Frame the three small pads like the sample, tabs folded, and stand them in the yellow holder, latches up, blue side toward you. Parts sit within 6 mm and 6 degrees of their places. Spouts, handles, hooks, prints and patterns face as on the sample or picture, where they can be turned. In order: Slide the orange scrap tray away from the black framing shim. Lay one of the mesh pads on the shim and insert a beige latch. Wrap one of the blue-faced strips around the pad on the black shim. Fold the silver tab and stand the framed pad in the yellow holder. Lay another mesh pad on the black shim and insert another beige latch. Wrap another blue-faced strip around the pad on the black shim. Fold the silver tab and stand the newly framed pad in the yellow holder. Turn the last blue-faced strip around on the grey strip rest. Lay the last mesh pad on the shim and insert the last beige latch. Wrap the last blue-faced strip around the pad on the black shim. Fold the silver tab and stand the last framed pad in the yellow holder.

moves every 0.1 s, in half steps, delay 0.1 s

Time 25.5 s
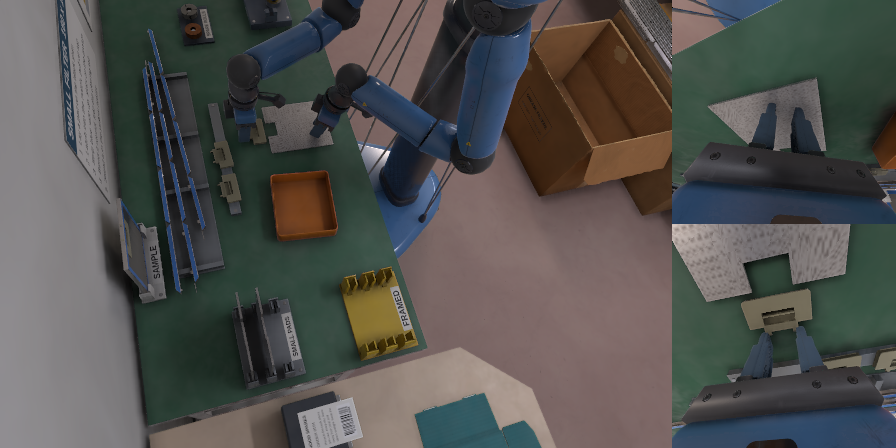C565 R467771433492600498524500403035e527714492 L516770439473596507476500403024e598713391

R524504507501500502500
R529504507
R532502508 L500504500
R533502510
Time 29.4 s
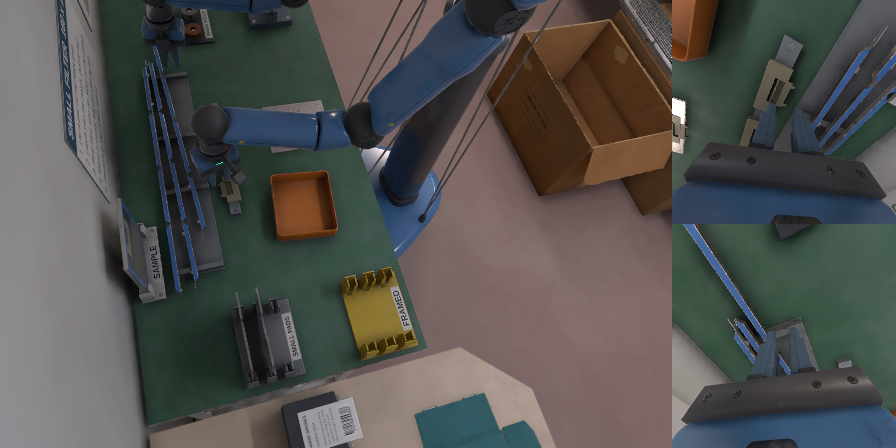C565 R415759479499600499599501512019e494703496 L454760389497600503412498452024e535706398

R461510528502472499500 L452510462495518498500
R482522512503486501500 L478524480497510499500
R496516505 L494518494
hold
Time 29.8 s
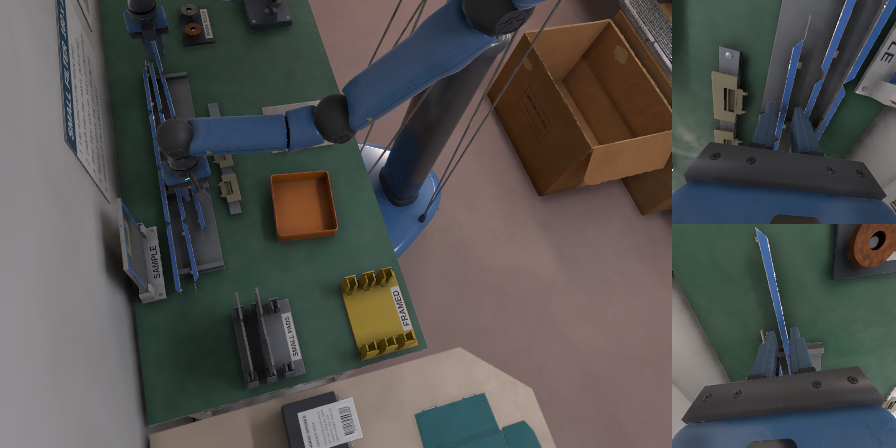C565 R405761486501600500594499534019e484697497 L443762380500600501406501466024e521696394

hold
hold
hold
hold
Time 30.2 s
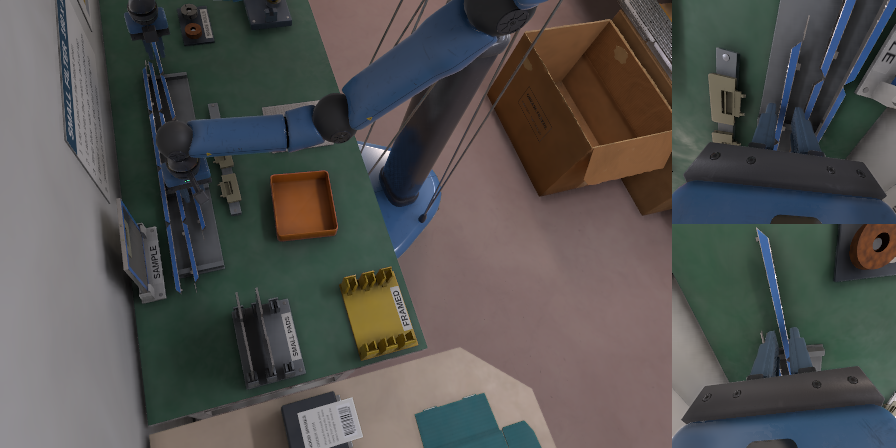C565 R405762486500600500594500534019e484697497 L443763380500600500406500466024e521696394

R504502500500500500505 L502510504
R508502502500502500500 L503520505498500501500
R509502504500504500500 L503522505
R509500504 L501516502
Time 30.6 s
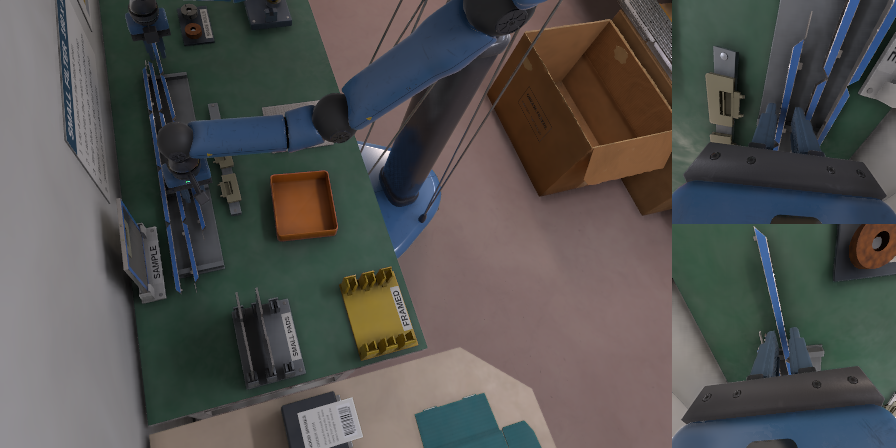C565 R406762486500600500594500533019e485698497 L443765381500600500406500466024e521696394

R505500502498502501500 L500510500
hold
hold
L500498500500500500476
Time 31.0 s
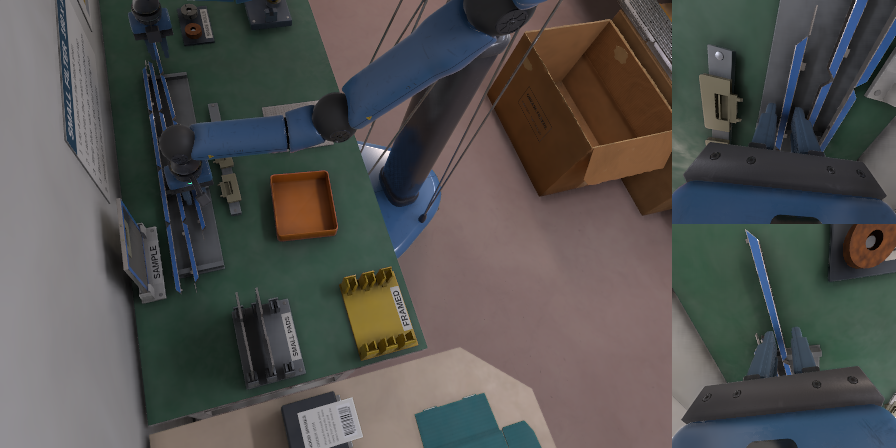C565 R407763486500600500595501532024e486699498 L443768381500600500406500466024e521696395

hold
hold
hold
hold
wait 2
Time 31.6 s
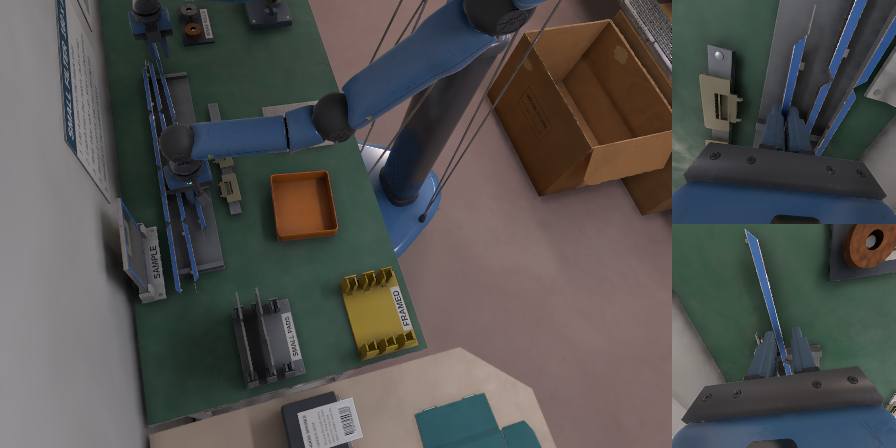C565 R407763486500600500595500532024e486699498 L443767381500600500406500466009e521696395

L500500500500502500500
L500500500500506500500
hold
hold
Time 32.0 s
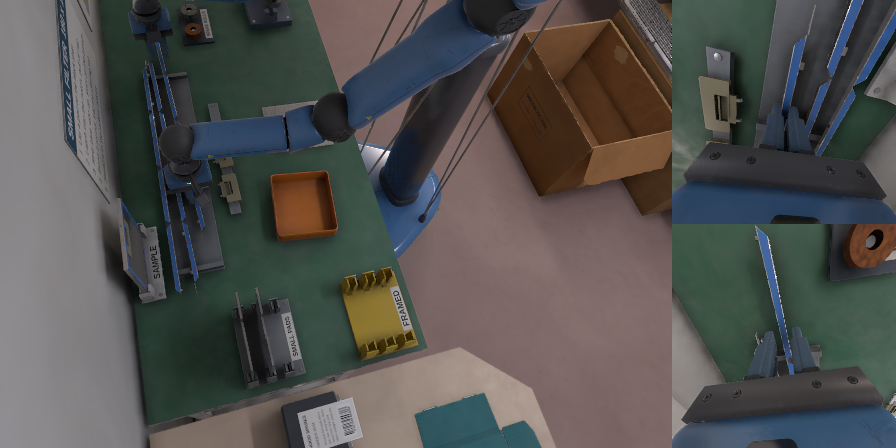C565 R407763486500600500595500532024e486699498 L443767381500600500405500468009e521696395

hold
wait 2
R502508504502500499500
R502516504
R501516502
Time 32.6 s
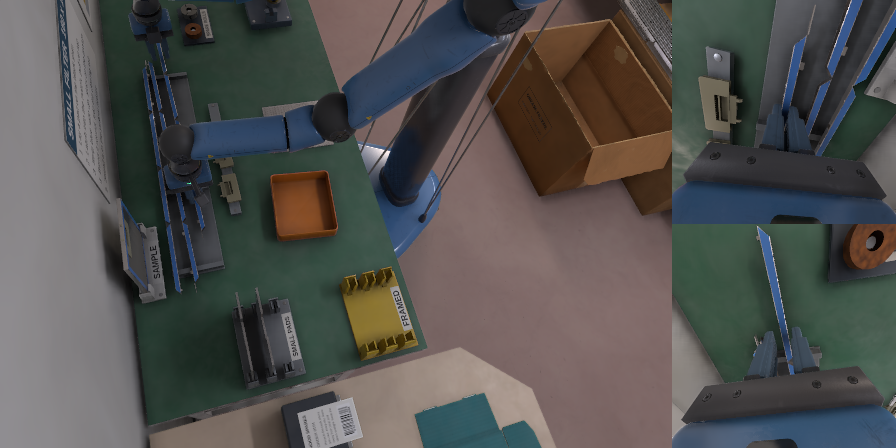C565 R408764487500600500595500532024e486699498 L443767381500600500405500468009e521696395

R501514502
hold
R500502500
R499500498500500500476
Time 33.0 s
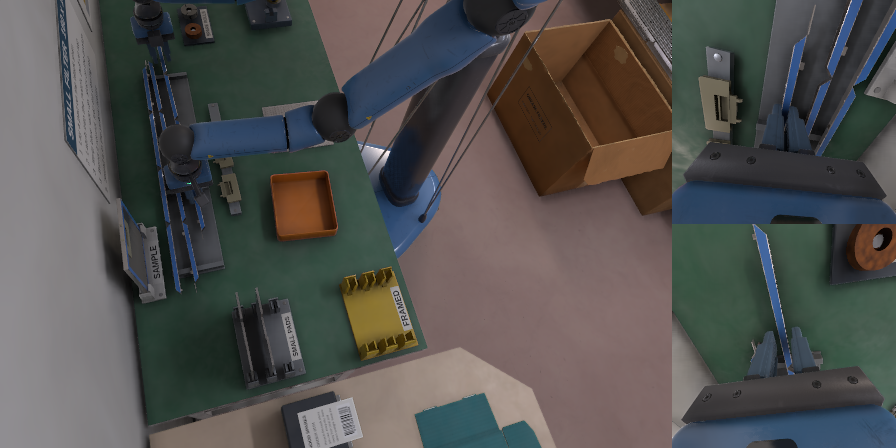C565 R408766487500600500595500532024e486699498 L443767381500600500405500468009e521696395

hold
hold
hold
hold
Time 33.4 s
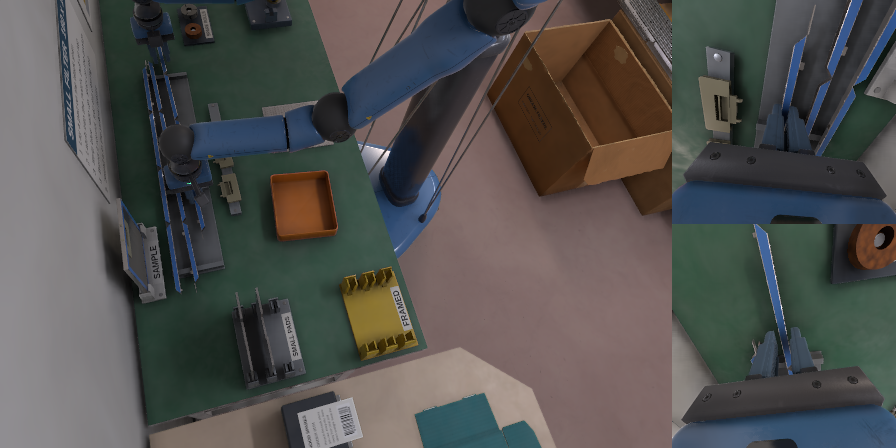C565 R407766487500600500595500532014e486698498 L443767381500600500405500468009e521696395

hold
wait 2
R503476501 L503476501500498500500
R503456501498502501500 L505456502500496500500
R507454501498506501500 L511454503500494500500
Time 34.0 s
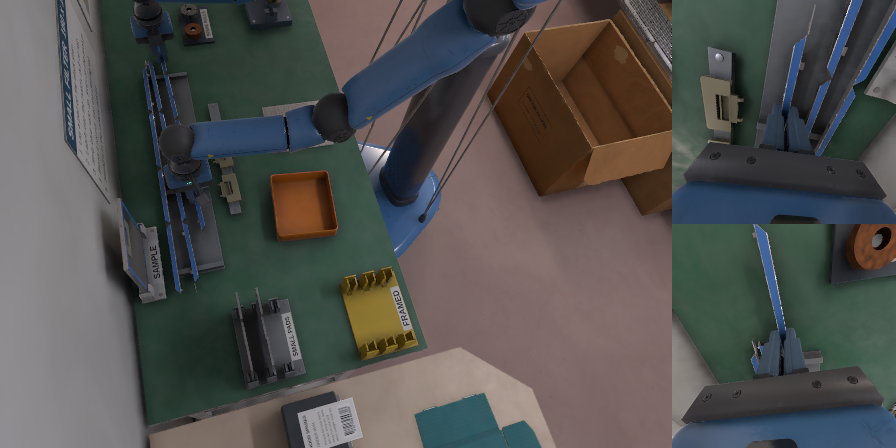C565 R408765487500600500595500532009e486699498 L443766381500600500405500468009e521697395

R514464501500512500500 L523464504502490499500
R530480497500526500500 L544480506502478499500
R547494490500538500500 L568494508502466499500
R558500484500546500500 L582500508502462499500
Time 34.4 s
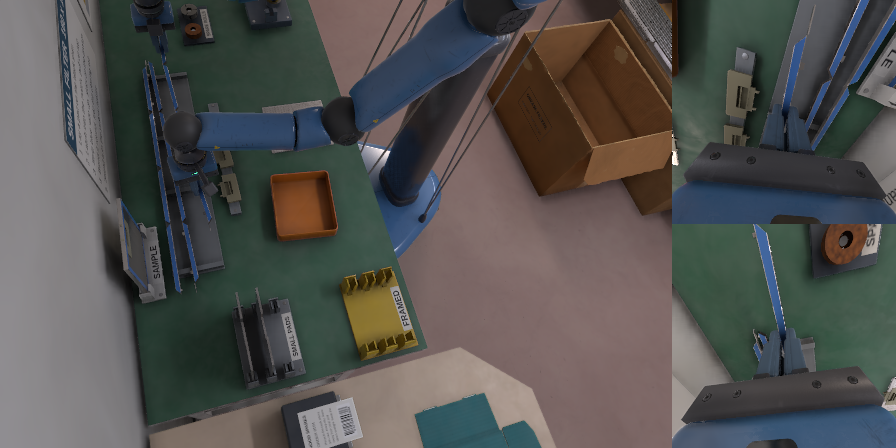C565 R411757487500600500598500521009e490701498 L448758382500600499409499459009e527701396

R562500480500548500500 L587500509502460499500
R562500475499548498500 L588500511500458500500
R561500474499548498500 L586500512500458500500
R560502472499548498500 L586502515502458499500
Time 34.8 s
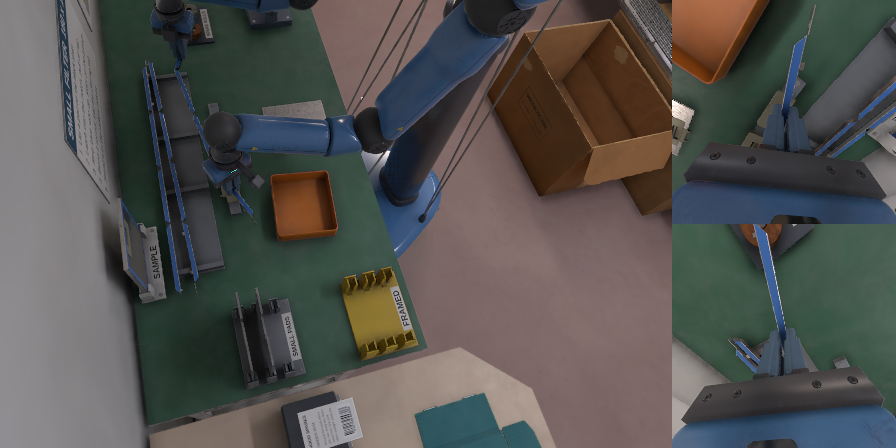C565 R424757483500600500599500485009e502708498 L467758384500600500425499433009e545710398

R561502469499548498500 L585502517502458499500
R561500466500548500500 L586500519500456500500
R564500463500546500500 L587500521500456500500
R563500461499546498500 L586500524502454499500
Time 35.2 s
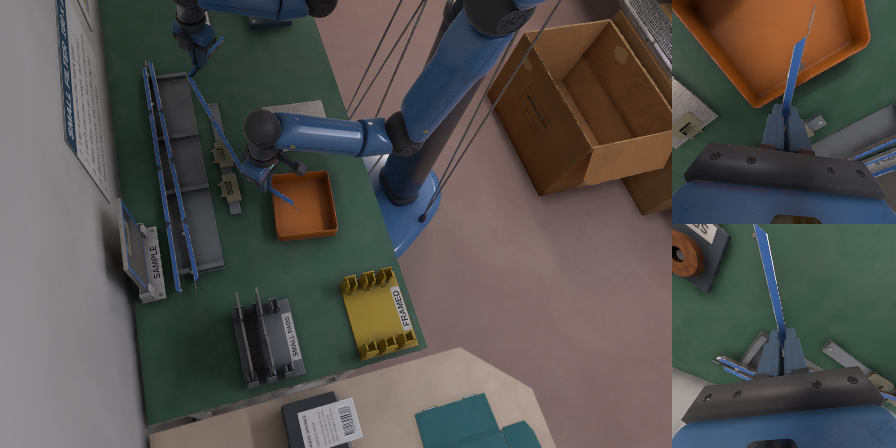C565 R437757476500600500587501450009e513712498 L486758387499600500451499413009e564715402

R563500461497544499500 L585500526502454499500
R561502462497538499500 L584502532502454499500
R560502465497532499500 L581502535502452499500
R558500468497526499500 L571500543502452499500
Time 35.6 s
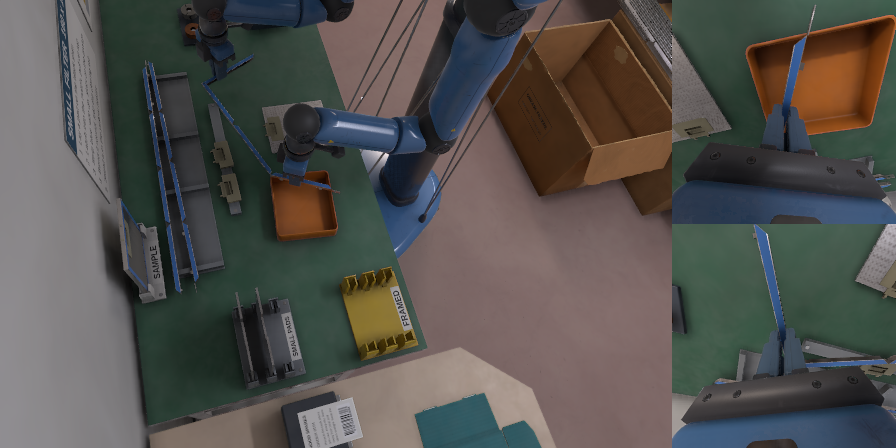C565 R451757468500600501565501424009e523715498 L505758393499600500485500401009e583716405

R553500471497522499500 L564500550502454499500
R549500473497520499500 L553502555502454499500
R546500475497520499500 L544502560502454499500
R543500479497520499500 L536502562502456499500
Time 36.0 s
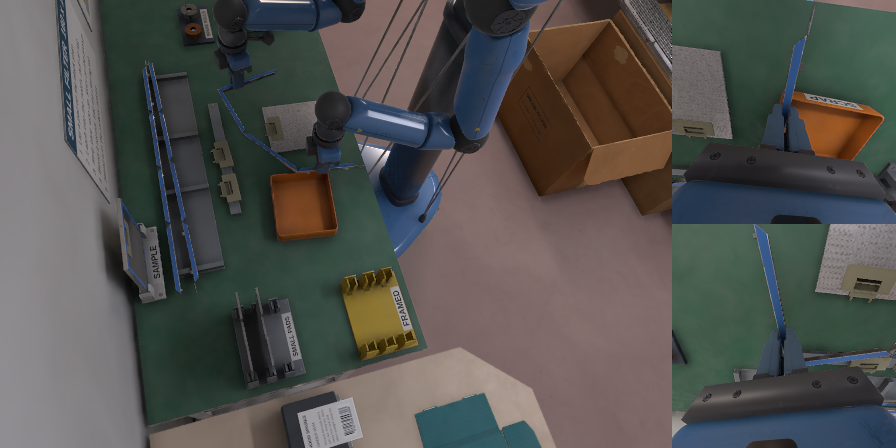C565 R463757462500600501549501413009e531716500 L520758403499600499523499403009e599714405

R539502483499518498500 L529504562502456499500
R533516489497514499500 L519518556502460499500
R526534493497512499500 L511536549502466499500
R516548496497508499500 L508550535502476499500
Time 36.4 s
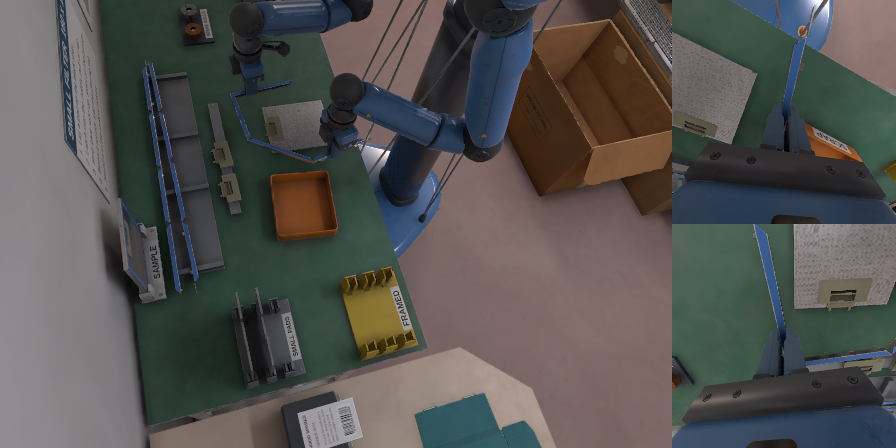C565 R472759458500600500536500407009e536716503 L527759416500600499553499415009e604712398

R509552500498504501500 L504554520502488499500
R504542500 L502544508502494499500
R502526499498502501500 L502528504
R502512499 L503512501
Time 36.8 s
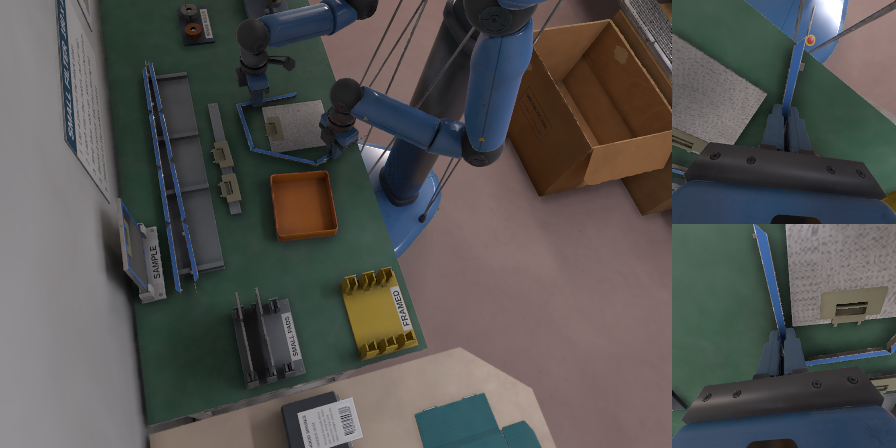C565 R474769457500600500532500405009e539716504 L528770421500600499563500423009e604712396

hold
hold
R512502498500502500500 L510502506502494499500
R528502496500504500500 L519502514502484499500
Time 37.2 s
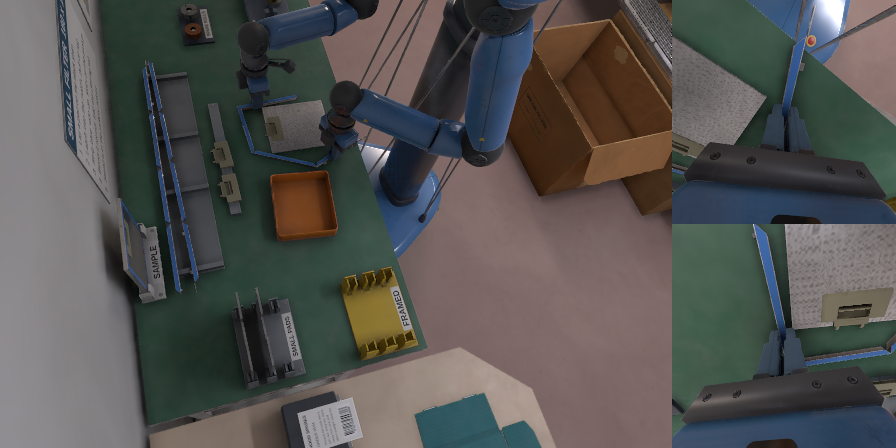C565 R475770457500600500532500405009e539716505 L528771421500600500564500423009e604712395

R538502498500506500500 L524502519502478499500
R538500499500508500500 L523502522502476499500
R536500499499508498500 L519502522502476499500
R532502501499508498500 L512502523502476499500
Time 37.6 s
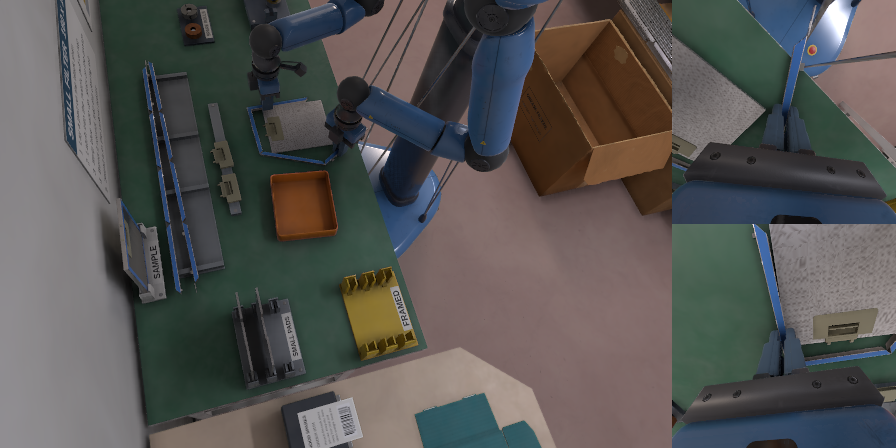C565 R482770457500600500528500404009e543716508 L533771425499600499575500434009e605711392

R529502503500508500500 L511502524502474499500
R525500504 L510502526502476499500
R523500505 L511502528502478499500
R521500505 L511502528502480499500
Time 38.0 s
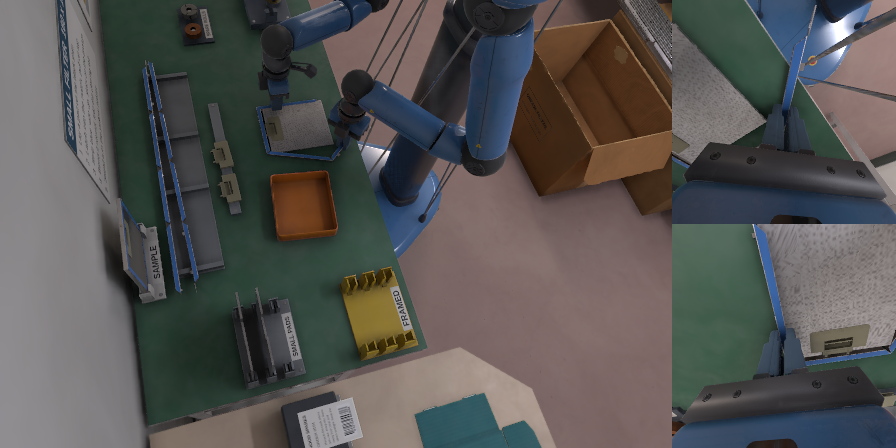C565 R488770457500600500524500403009e546716511 L535771430499600499586500449009e604711389

R513500502 L502502529502478499500
R505502502 L494502531502476499500
L487502534502476499500
L483502536502476499500
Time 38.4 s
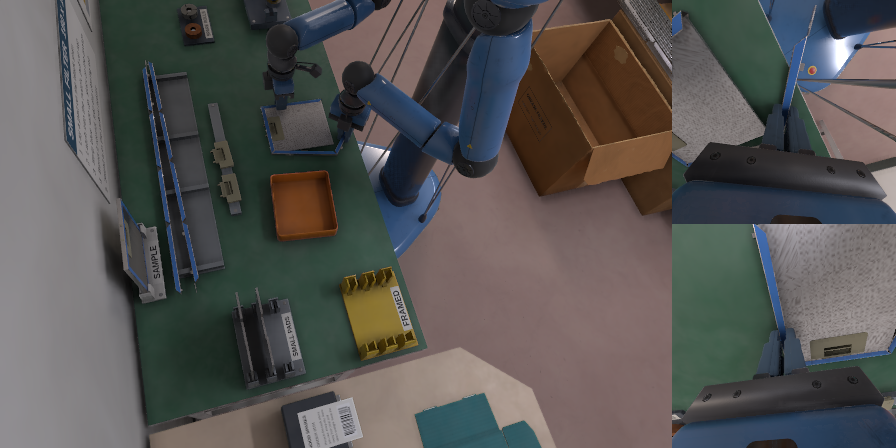C565 R491770458500600500524500403009e548716513 L535771436500600499593500464009e599712388

R500502500499502498500 L482502535502476499500
L483502532503478501500
L482502530503482501500
L485502527503484501500
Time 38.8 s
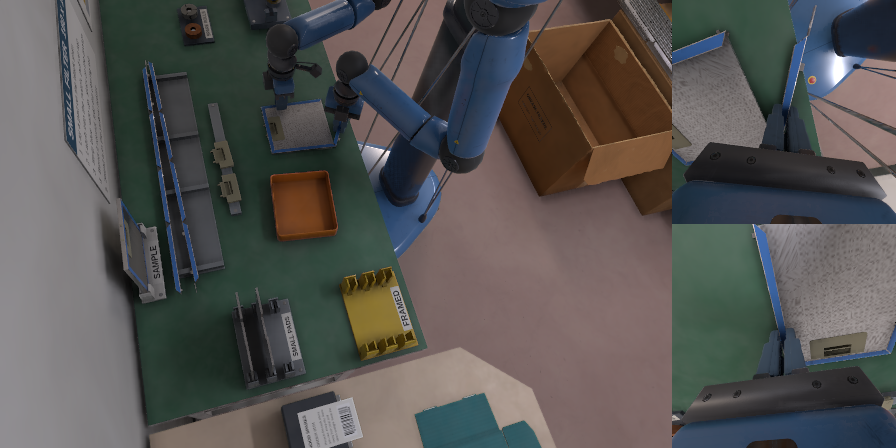C565 R491770458500600499524499403009e548716513 L531771443500600499598500480009e593714391

L490502515504490500500
L493502508
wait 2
R499502498500506500510 L495502507503502501510
hold
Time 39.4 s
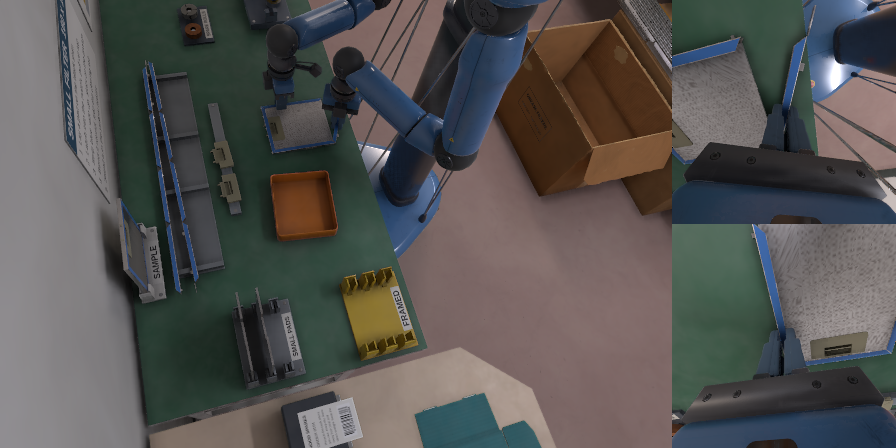C565 R491770458500600500525500403009e548716513 L530771445500600498599499486009e590715394

hold
hold
hold
hold
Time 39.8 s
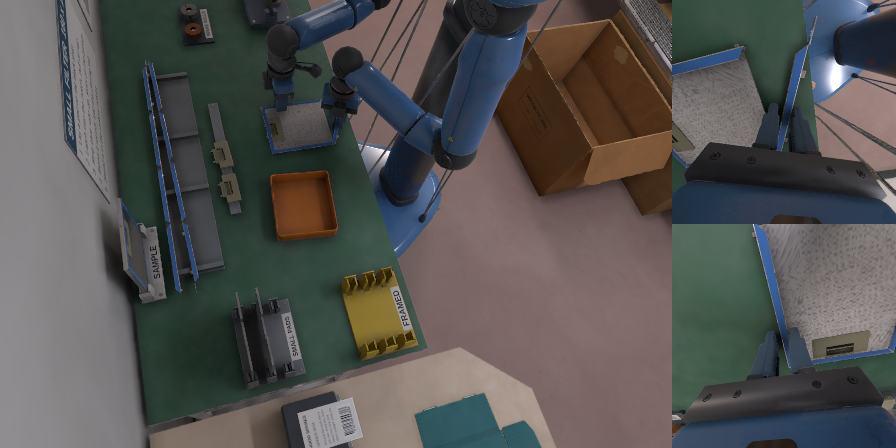C565 R491771458500600500524500403019e548716513 L530772446500600499599500486019e589715394

R502492499 L499490498
R502476499 L499474498
R503472505500494500500 L497472495500504500505
R507484512500486500500 L491486484500510500500
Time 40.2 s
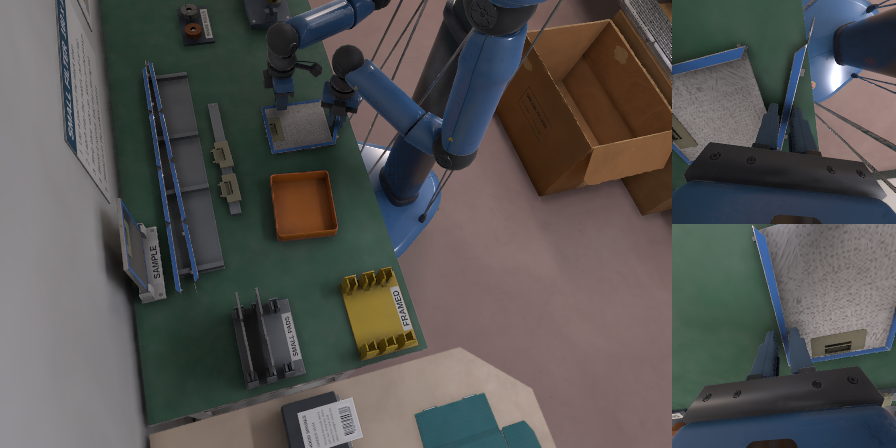C565 R491768458500600500523500403019e548716513 L529769446500600500599500486019e590715394

R515496524502476499500 L481496469500520500500
R523498538503462501500 L472498456500530500500
R531498544501452502540 L462498448500540500500
R539498547501444502540 L452498446500550500500
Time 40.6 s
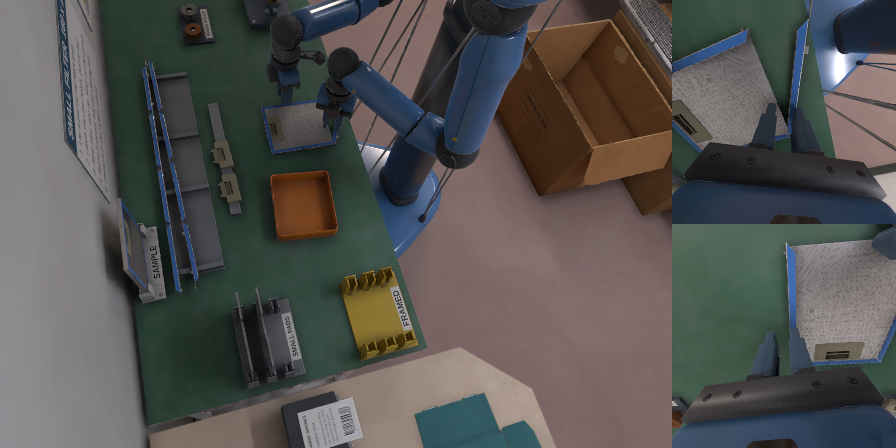C565 R494766463500600501541501409019e552715517 L525767440500600500596500471024e591715395

R550500541503442501540 L445500453498556501500
R559502529504442503540 L440500462498556501500
R570504519502440504540 L438500470498556501500
R576506511501440502531 L438502475500558500500
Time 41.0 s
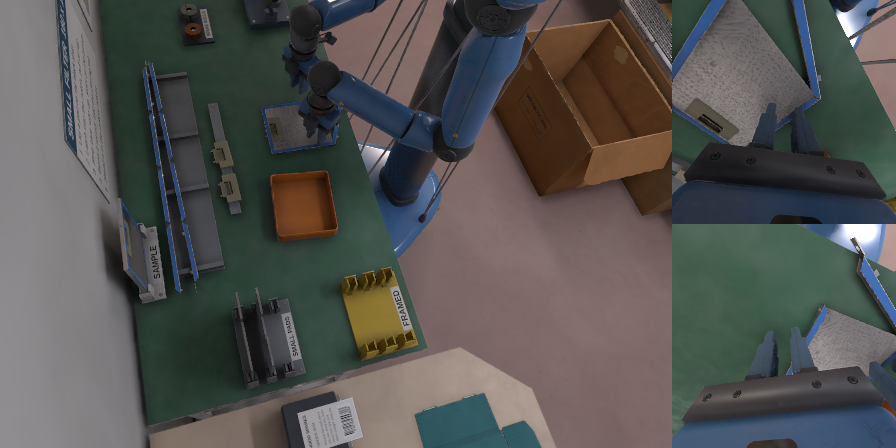C565 R505766471498600501576503435029e562711528 L514767429500600500577500436024e588716400

R580506504501442502500 L440502478500556500500
R581506501501444502500 L443502479498554501500
R570506503500452500500 L450502479498546501500
R554506502500464500500 L460502485500536500500
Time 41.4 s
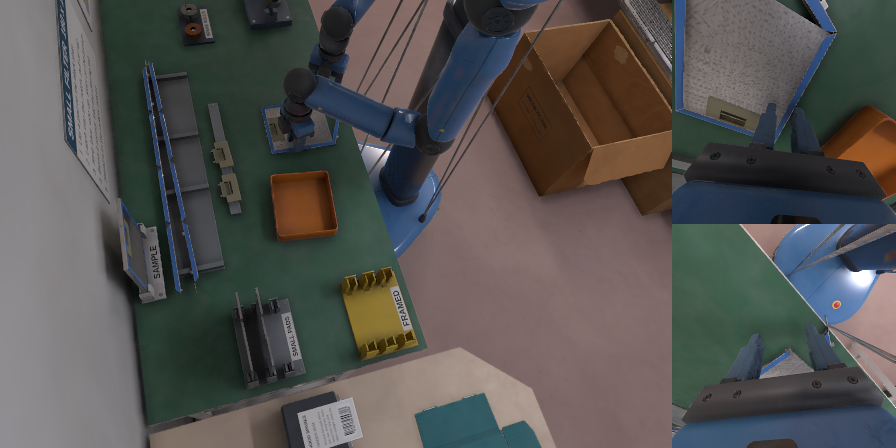C565 R522767473495600501597505475060e558705545 L501768424500600500543500410024e578716404

R535512501500478500500 L475508491500524500500
R518520499500490500500 L490518494498512501500
R506518499 L498518496499504503476
R502508499499498498500 L500508500501500502500
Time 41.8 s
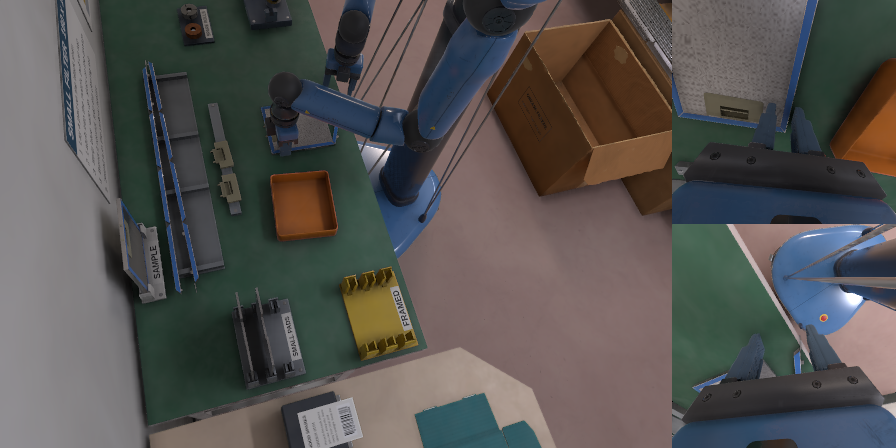C565 R530770474494600500600506494060e549703552 L495770422501600500525500403024e572716405

hold
R500500500
hold
hold
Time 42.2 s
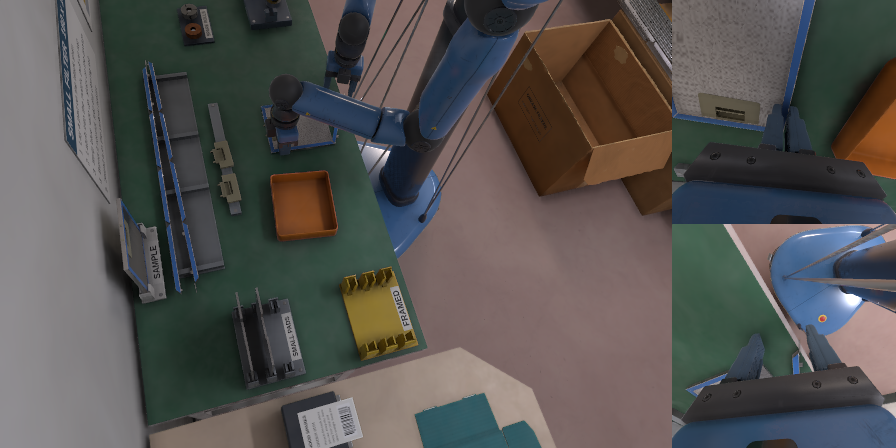C565 R531771473495600500600505495060e549703551 L495770422500600500525500403009e573716405

hold
hold
R488498500500494504500 L501502502497500499500
R475498500500486509500 L499502503
R464496501500478513500 L500502504497500499500
